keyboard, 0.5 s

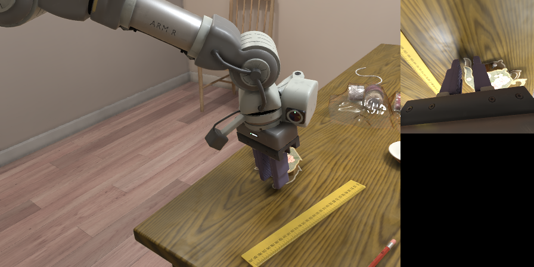R 103 364 524, 17 98 12, -59 0 80, 24. Camera 391, -4 46 89, 100 8 0

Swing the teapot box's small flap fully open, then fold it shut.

> a4 r28 w2
